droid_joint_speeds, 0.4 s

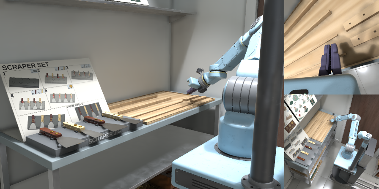R joints 83 56 44 97 -125 -16 -84, 520 -445 74, 79 1 -61, -24 -92 -32, 2. Torso joints 523. Base. Camera -248 843 363, 64 -74 -20, -76 -65 0

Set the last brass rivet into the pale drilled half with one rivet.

[0.01, -0.05, 0.04, 0.17, 0.51, 0.10, 0.92, 1.00, 0.000, 0.000, 0.000, 0.000]
